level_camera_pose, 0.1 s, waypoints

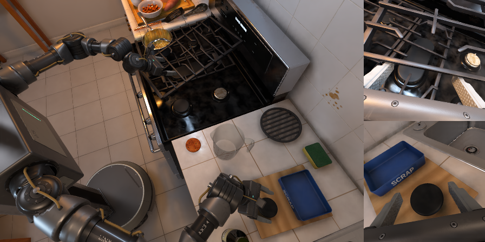R 244 800 62, 78 58 -23, -28 0 -96, 88. L -132 759 729, 69 59 42, 54 -3 -84, 110. Base. Camera 1767, -8 88 47, 100 9 0
R561700266578558477472500404088 L467690432569559542554497416110 B500500500

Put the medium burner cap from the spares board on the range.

R561704265579558477472501404088 L466687432573551545553499415110
